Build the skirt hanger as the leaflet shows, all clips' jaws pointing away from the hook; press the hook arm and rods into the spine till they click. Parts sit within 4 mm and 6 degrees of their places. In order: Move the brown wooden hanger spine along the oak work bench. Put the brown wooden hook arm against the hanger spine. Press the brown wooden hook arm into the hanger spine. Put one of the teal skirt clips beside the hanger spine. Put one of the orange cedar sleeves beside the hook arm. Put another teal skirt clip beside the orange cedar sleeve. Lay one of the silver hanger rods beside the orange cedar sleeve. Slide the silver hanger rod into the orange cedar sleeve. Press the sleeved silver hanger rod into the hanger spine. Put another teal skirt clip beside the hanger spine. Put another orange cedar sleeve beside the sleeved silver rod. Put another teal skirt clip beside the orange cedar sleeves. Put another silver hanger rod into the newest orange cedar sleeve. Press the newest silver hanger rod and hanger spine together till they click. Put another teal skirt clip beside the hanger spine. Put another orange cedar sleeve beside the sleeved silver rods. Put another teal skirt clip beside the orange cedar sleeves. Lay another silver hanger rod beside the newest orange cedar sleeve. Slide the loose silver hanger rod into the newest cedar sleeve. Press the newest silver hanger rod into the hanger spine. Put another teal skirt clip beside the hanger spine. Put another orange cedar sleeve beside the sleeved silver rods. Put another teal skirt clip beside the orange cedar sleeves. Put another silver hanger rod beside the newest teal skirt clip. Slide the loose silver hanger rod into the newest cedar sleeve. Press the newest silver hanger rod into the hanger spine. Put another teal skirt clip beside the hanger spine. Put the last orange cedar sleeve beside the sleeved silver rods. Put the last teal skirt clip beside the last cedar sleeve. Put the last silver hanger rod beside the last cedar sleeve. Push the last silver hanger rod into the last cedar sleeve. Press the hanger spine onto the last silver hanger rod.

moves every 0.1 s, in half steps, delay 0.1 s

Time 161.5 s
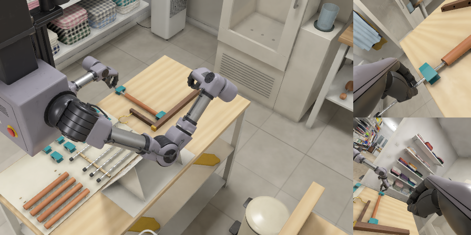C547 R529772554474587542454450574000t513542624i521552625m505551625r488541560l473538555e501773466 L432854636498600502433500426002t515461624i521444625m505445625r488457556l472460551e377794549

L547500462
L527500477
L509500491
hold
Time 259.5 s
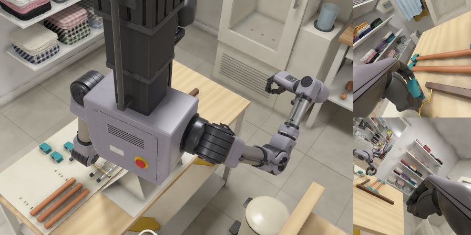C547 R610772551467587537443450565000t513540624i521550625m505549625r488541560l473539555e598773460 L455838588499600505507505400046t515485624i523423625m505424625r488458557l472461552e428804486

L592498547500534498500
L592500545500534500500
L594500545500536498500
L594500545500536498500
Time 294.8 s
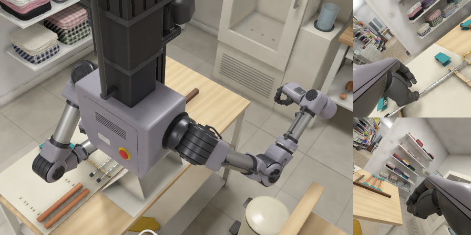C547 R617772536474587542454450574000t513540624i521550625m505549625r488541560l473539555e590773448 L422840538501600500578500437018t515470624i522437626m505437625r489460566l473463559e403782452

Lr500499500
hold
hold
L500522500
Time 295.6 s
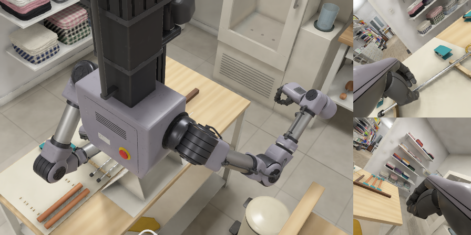C547 R617772536474587542454450574000t513540624i521550625m505549625r488541560l473539555e590773448 L421848538500600500578500438017t515469624i522437625m505437626r489460566l473463559e403783451

hold
L500500500498500501500
hold
hold
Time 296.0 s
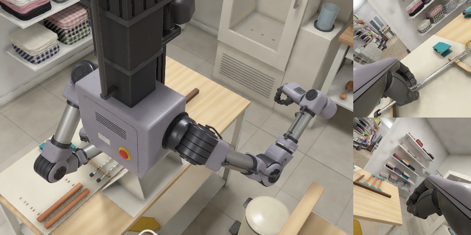C547 R617772536474587542454450574000t513540624i521550625m505549625r488541560l473539555e590773448 L421850538500600499578500438017t515469624i522437625m505437626r489460566l473463559e404783452

Lt500499500i500501500m500502500
Lt500496500i500504500m500505500
Lm500506500
Lt500496500i500505500m500506500
Lt500496500i500505500m500506500
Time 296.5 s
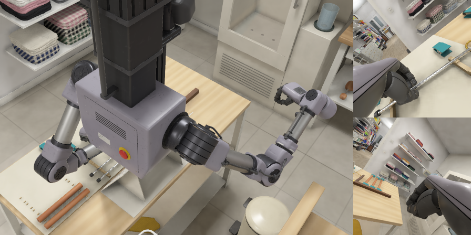C547 R617772536474587542454450574000t513540624i521550625m505549625r488541560l473539555e590773448 L421850538500600499578500438011t515467624i522440625m505441626r489460566l473463559e404783452

Li500505500m500506499
Lt500501500i500505500m500501499
Li499505500
Lt501495498i500502499m500504498
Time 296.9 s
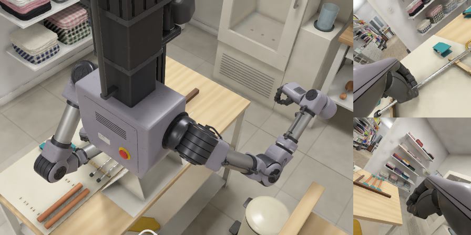C547 R617772536474587542454450574000t513540624i521550625m505549625r488541560l473539555e590773448 L421850538500600499578500438006t515466625i521445626m505445626r489460566l473463559e404783452

Lt501486496i500505497m500508497r500500497l500500498
Lt502480493i499509495m500511495
L502500499t502480493i499510496m500511495r500500497l500500497
L502494499r500500497
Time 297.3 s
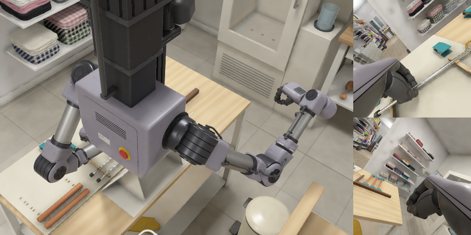C547 R617772536474587542454450574000t513540624i521550625m505549625r488541560l473539555e590773448 L421850538500600499578500438003t515463624i521445625m505446625r489460564l473462558e404783452

L500466500r500500497l500500498
L502438505500502500500l500500498
L511442535500514500500r500500497l500500498
L520458566500526500500
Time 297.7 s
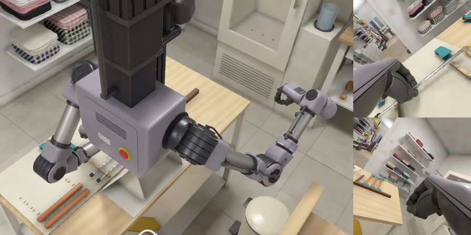C547 R617772536474587542454450574000t513540624i521550625m505549625r488541560l473539555e590773448 L422842539500600499577500436002t515464624i521446625m505446625r489460561l473462555e402783453

L525478583500534500500r500499497l500499498
L528492588500536500500
L529498590500536500500
L529500590502536499500r500499498l500499498
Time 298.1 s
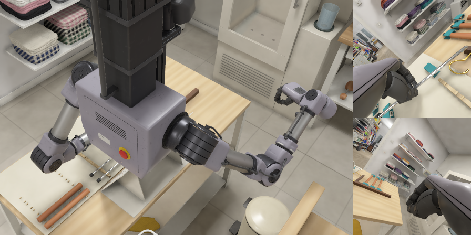C547 R617772536474587542454450574000t513540624i521550625m505549625r488541560l473539555e590773448 L427838555500600499561499421002t515464624i521446625m505446625r488459558l473462553e396788467

L528500588502536499500
L528500588500538500500
L528498590500538500500
L526498580502534499500
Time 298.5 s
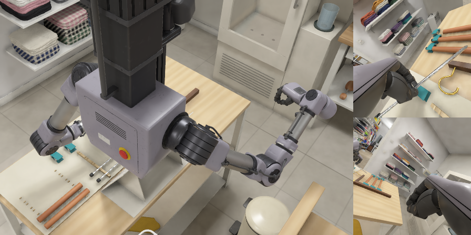C547 R617772536474587542454450574000t513540624i521550625m505549625r488541560l473539555e590773448 L433838575500600499536499407002t515464624i521446625m505446625r488458556l472461551e389790489

L516498547502520499500
hold
L500500500
hold
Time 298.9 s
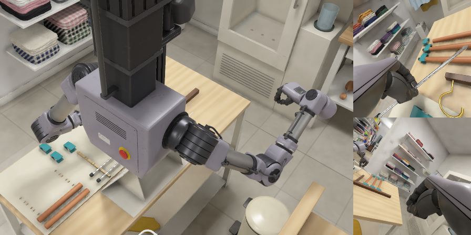C547 R617772536474587542454450574000t513540624i521550625m505549625r488541560l473539555e590773448 L436838587500600500520500402002t515463624i521446625m505446625r488458556l472461551e387789500

hold
B499506498
B498516495
B498527491
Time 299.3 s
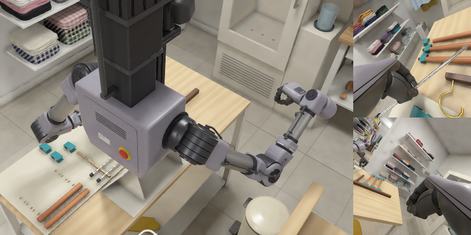C547 R617772536474587542455450574000t513540624i521550625m505549625r488541560l473539555e587773449 L436838587500600500520500402002t515463624i521446625m505446625r488458556l472461551e385789502

B497538488
B497546485
Li499509496m500511494r500499500l500499500 B496553483
B495559481
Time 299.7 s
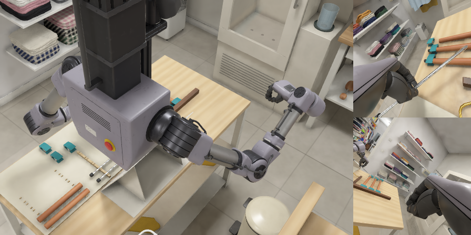C547 R607772540475587543457450575000t513540624i521550625m505549625r488541560l473539555e576773453 L428838597500600500517500401002t515463624i521446625m505446625r488458556l472461551e375789512

B495564479
B496565479
B496564479
B495561480
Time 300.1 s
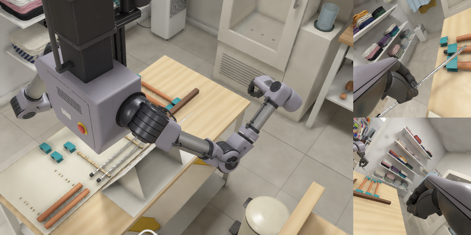C547 R588772547478587545462450578000t513540624i521550625m505549625r488541560l473539555e552773463 L413838615500600500511500401002t515464624i521445625m505447625r488457556l472460551e356789534

B495558481
B496553483
B497543486
B498535488
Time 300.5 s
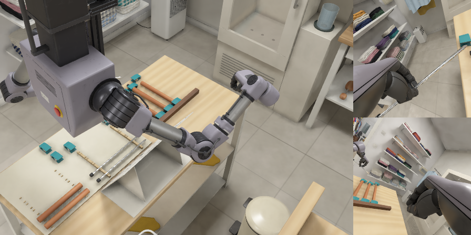C547 R570772556481587546467450580000t513540624i521550625m505549625r488541560l473539555e528773475 L400837635500600500505500400002t515464624i521445625m505447625r488457556l472460551e337789559

B498524492
B499512496
hold
hold
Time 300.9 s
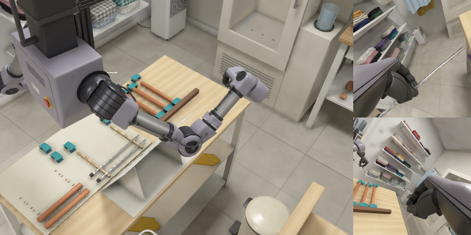C547 R565772559482587547469450581000t513540624i521550625m505549625r488541560l473539555e522773478 L396837642500600500502500400002t515464624i521445625m505447625r488457556l472460551e333789565

hold
hold
hold
hold
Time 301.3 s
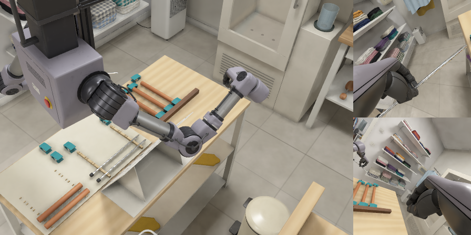C547 R566772559482587546469450581000t513540624i521550625m505549625r488541560l473539555e523773477 L397838641500600500502500400002t515464624i521445625m505447625r488457556l472460551e333789565

L517500529500514500500i499508497m500512493
L532500558501528502500
L537496572501532502500
L537498569500532500500
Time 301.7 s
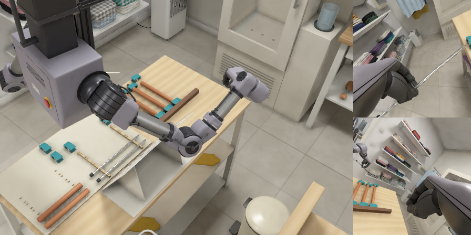C547 R566772559482587546469450581000t513540624i521550625m505549625r488541560l473539555e523773477 L400838648499600500492500400002t515464624i521445625m505447625r488457556l472460551e334789571

L538500566500534500500
L538498566500534500500
L536498567500532500500
L536498567503532501500
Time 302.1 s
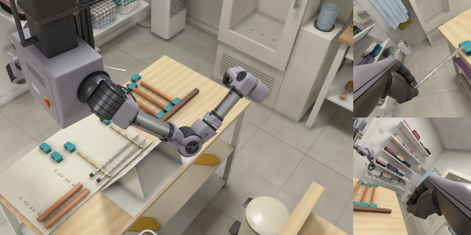C547 R566772559482587546469450581000t513540624i521550625m505549625r488541560l473539555e523773478 L408838663499600500467500406002t515464624i521445625m505447625r488457556l472460551e340788584

L538500566503532501500
L538502566500532500500
L534514561500530500500
L532530554503528501500
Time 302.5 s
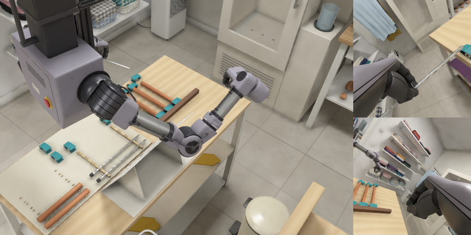C547 R566772559482587546469450581000t513540624i521550625m505549625r488541560l473539555e523773477 L416838678498600501445500417002t515464624i521445625m505447625r488457556l472460551e351788595

L522552529503516501500
L512562507500506500500
L507556493
L507536493
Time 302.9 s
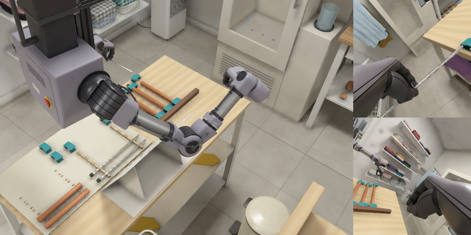C547 R566772559482587546469450581000t513540624i521550625m505549625r488541560l473539555e523773478 L421848685498600501434500425002t515464624i521445625m505447625r488457556l472460551e363791598

L504518495
hold
hold
hold
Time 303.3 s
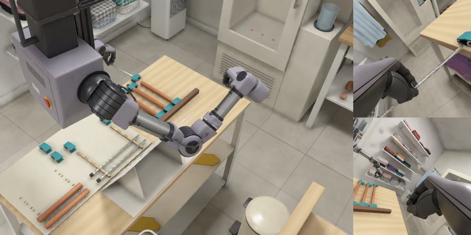C547 R566772559482587546469450581000t513540624i521550625m505549625r488541560l473539555e523773477 L422853684498600501434500425002t515464624i521445625m505447625r488457556l472460551e365792597

Lt500481493m500511494
hold
hold
L503500501499506498500
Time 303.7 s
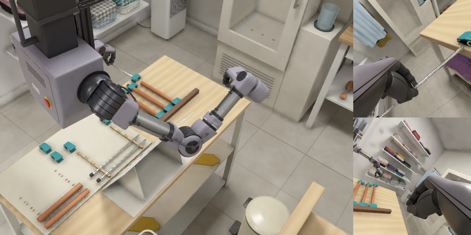C547 R566772559482587546469450581000t513540624i521550625m505549625r488541560l473539555e523773478 L422853684498600501434500425002t515464624i521445625m505447625r488457556l472460551e365792597

L503500501498512497500
L501500502499510498500
hold
hold
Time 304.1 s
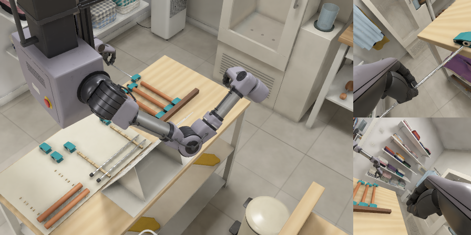C547 R566772559482587546469450581000t513540624i521550625m505549625r488541560l473539555e523773477 L423853684500600501429500429002t515464624i521445625m505447625r488457556l472460551e365791598

hold
hold
L503498498499498498500
L507498493
L509500489
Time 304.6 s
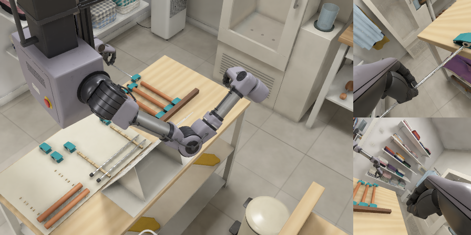C547 R566772559482587546469450581000t513540624i521550625m505549625r488541560l473539555e523773477 L423853683500600500430500429002t515464624i521445625m505447625r488457556l472460551e365792598

L514500488
L519500485
L520500484
L512500489
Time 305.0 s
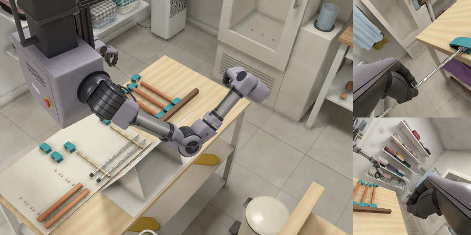C547 R566772559482587546469450581000t513540624i521550625m505549625r488541560l473539555e523773477 L427853681500600500430500429002t515464624i521445625m505447625r488457556l472460551e366793596

hold
hold
hold
hold
L515500490
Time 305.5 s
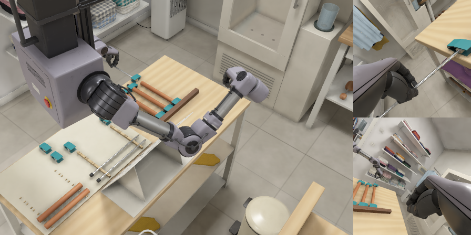C547 R566772559482587546469450581000t513540624i521550625m505549625r488541560l473539555e523773478 L428853680500600500430500429002t515464624i521445625m505447625r488457556l472460551e367794595

L529500478
L536500471
L533500473
L527500479t501480492i499507497
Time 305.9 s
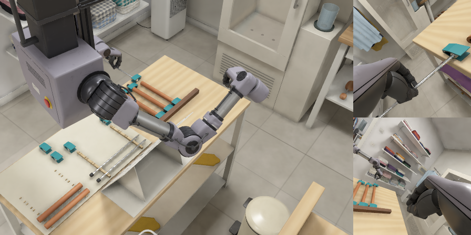C547 R566772559482587546469450581000t513540624i521550625m505549625r488541560l473539555e523773477 L433853676500600500430500429002t515464624i521445625m505447625r488457556l472460551e370796592

L520500487
L515500490
L512500489
L507500493
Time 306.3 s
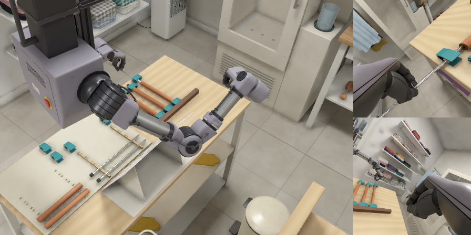C547 R566772559482587546469450581000t513540624i521550625m505549625r488541560l473539555e523773478 L437853672500600500430500429002t515463624i521445625m505447625r488457556l472460551e374797589

hold
hold
hold
hold
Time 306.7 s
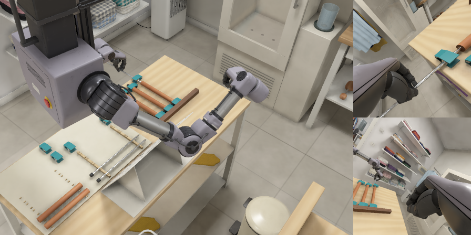C547 R566772559482587546469450581000t513540624i521550625m505549625r488541560l473539555e523773477 L438853672500600500430500429002t515463624i521445625m505447625r488457556l472460551e374798589

L523500484
L544500468
L552500460499500498500
L551500461
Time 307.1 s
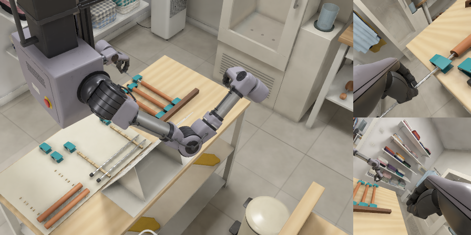C547 R566772559482587546469450581000t513540624i521550625m505549625r488541560l473539555e523773478 L444853667500600500430500429002t515463624i521445625m505447625r488457556l472460551e378799586

L549500462498502501500
L551500461
L551500461
L546500464
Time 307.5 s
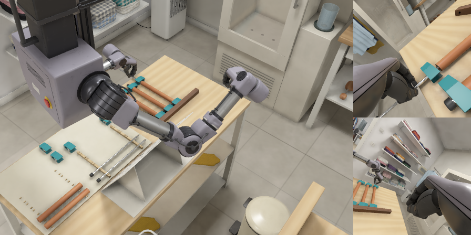C547 R566772559482587546469450581000t513540624i521550625m505549625r488541560l473539555e523773478 L455853659500600499429500429002t515463624i521445625m505447625r488457556l472460551e387801580

L527500479
L508500494
L500500500499500498500
hold
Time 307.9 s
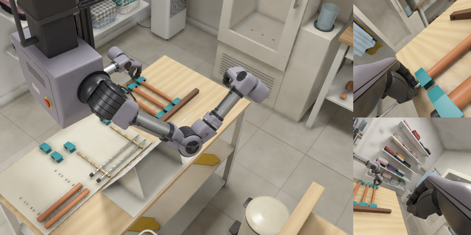C547 R566772559482587546469450581000t513540624i521550625m505549625r488541560l473539555e523773478 L460853655500600499429500429002t515463624i521445625m505447625r488457556l472460551e393802576

hold
hold
hold
Lt501490497i500504499m500506497
Lt499500500i500501500m500501500
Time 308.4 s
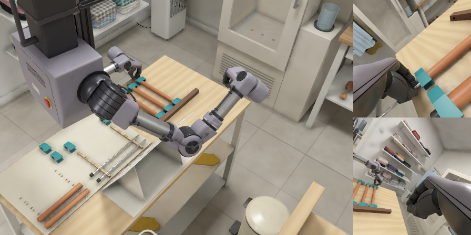C547 R566772559482587546469450581000t513540624i521550625m505549625r488541560l473539555e523773477 L461853655501600499429500429002t515463624i521445625m505447625r488457556l472460551e392802576

Lt500501500i500499500m500499500
hold
Lt500500499i500499499m500499499
Lt500500499i500499500m500499500
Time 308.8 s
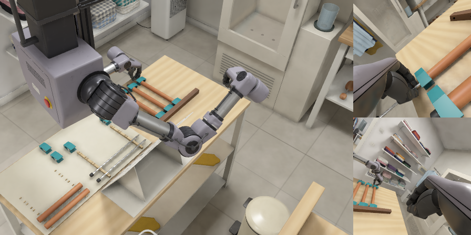C547 R566772559482587546469450581000t513540624i521550625m505549625r488541560l473539555e523773477 L460853655501600499429500429006t515465624i521443625m505445625r488457556l472460551e392802576

Lt500504500i501494500m500495500
Lt500506500m500492500r500502505l500501504
Lt500505501r500501505
Lt500502500r500501505l500501504
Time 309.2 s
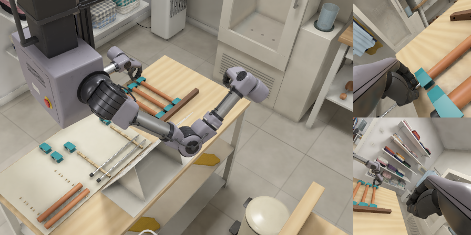C547 R566772559482587546469450581000t513540624i521550625m505549625r488541560l473539555e523773477 L460853655501600499429500429016t515469624i522438625m505439625r488458558l472461553e392802576

R503516515493500497500 L500494500t500499500r500501505l500501504
R510544539480500492500 L500480500t500499500r500501505l500501504
R512564560468500488500 L498468504r500501504
R512568564465500488500 L498462504l500501502
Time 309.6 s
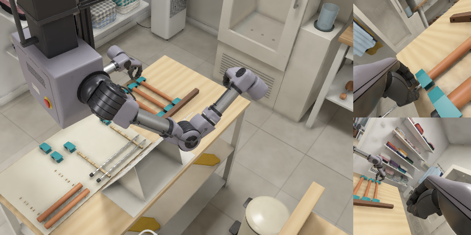C547 R567779564485591538467460585000t513540624i521550625m505549625r488541560l473539555e522773484 L460850655501600499429500429018t515470624i522437625m505437625r489459564l473462558e392802576

R509568564467500486500 L488470508
R507570560465500485500 L475482517500498500500
R495576564467498486500 L463490527500496500500
R477578562472498487500 L458496534500496500500
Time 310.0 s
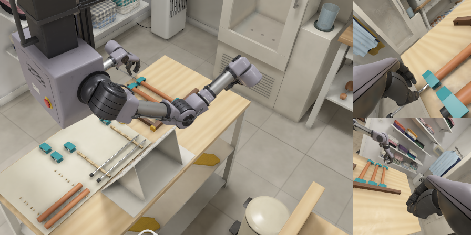C547 R569795577494599513464485592000t513540624i521550625m505549625r488541560l473539555e517768507 L457845657501600499430500428018t515470624i522437625m505437625r489460565l473463559e389802578

R458578555480500489500 L455500533500496500500
R441572545488500493500 L454502531500496500500
R430570536492500496500 L454502531500496500500
R426564533 L455502533500494500500
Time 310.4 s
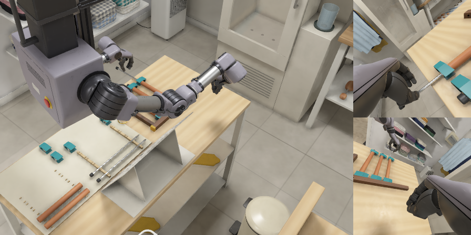C547 R559811588499600500463499593000t513540624i521550625m505549625r488541560l473539555e508767520 L447845665501600499432500426018t515470624i522437625m505437625r489460565l473463559e381800583

R422560531 L455502533
R424560530 L456502532501496502500
R424564530 L455502533501494502500
R428568529 L455502533
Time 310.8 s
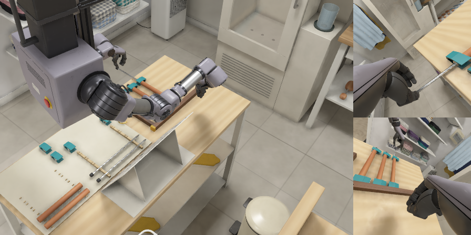C547 R542825594500600500463500593000t513540624i521550625m505549625r488541560l473539555e494777523 L437845672500600500435500424018t515470624i522437625m505437625r489460565l473463559e372798589

R442576522 L455502533502496499500
R466588514 L456500532502496499500
R486572505 L468502524500496500500
R497532499 L486502512
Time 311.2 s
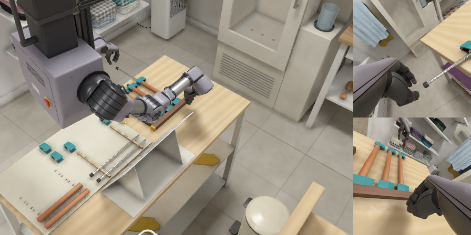C547 R531843598500600499463501593000t513540624i521550625m505549625r488541560l473539555e485780524 L427845679500600500438500422018t515470624i522437625m505437625r489460565l473463559e365794594

R502506499
hold
hold
hold
R500510500 L501514497t500497500i500503500m500503500
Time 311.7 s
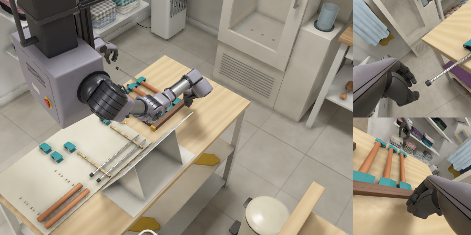C547 R531845598500600500463500593000t513540624i521550625m505549625r488541560l473539555e485780524 L426845680500600500438500421018t515470624i522437625m505437625r489460565l473463559e364793595

R500522500 L501528497t500496500i500505500m500505500
R502528499 L502532496t500496500
R501526502502500499500 L505530497t500496500i500505500m500505500
R499524503 L510522493t500496500i500505500m500505500
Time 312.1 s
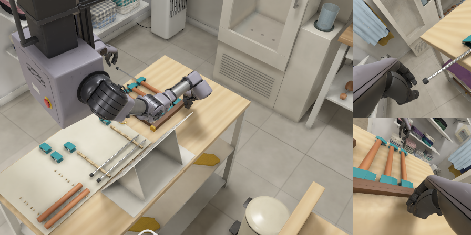C547 R531850598500600500463500593000t513540624i521550625m505549625r488541560l473539555e487779525 L426851679500600500438500421010t515466624i521442625m505441625r489460565l473463559e366795593

R498522501 L515512487t500496500i500505500m500505500
R497514502 L526504478t500496500i499505500m500505500
R493506504 L539500469t500496500i500504500m500505500
R492502506 L551498461t500496500
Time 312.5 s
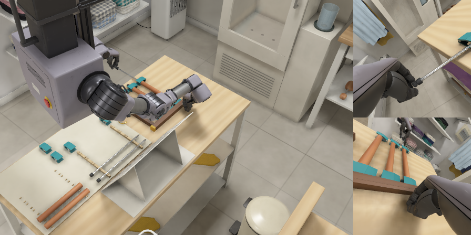C547 R531853599500600500463500593000t513540624i521550625m505549625r488541560l473539555e488778525 L430853676500600500438500421001t515462624i521446626m505446625r489460565l473463559e369796591

R493500504 L556498455t500496500m500502500
L560498452t501492497i500505498m500504498
L556500455t502480492i499511495m500509495r500500498l500500498
R500500500 L542500466t503478490i499513495m500510494r500500497l500500497
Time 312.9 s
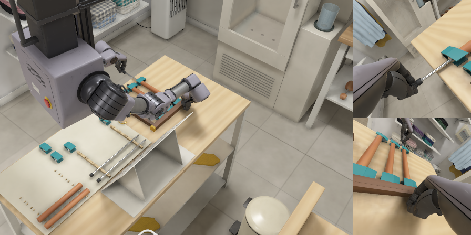C547 R529853600500600500463500593000t513540624i521550625m505549625r488541560l473539555e487778526 L442853667500600500438500421000t515459624i521448626m505450625r489460565l473463559e378800583

L526500478t502487495i499508497m500506497
L517500486t501497499i500504499m500501500r500500497l500500498
L515500490t500499499i500502499m500499500r500500497l500500498
L510500493l500500498
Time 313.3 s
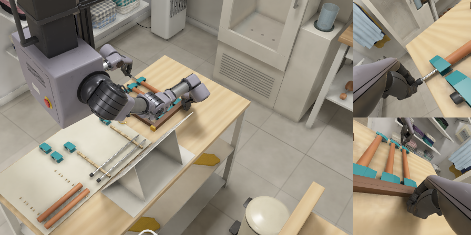C547 R529853600500600500463500593000t513540624i521550625m505549625r488541560l473539555e487778526 L449853661500600500438500421000t515457624i521449626m505451624r489460562l473463556e384802578

Lt500498499r500499498l500499498
hold
Lm500501500r500499500
hold
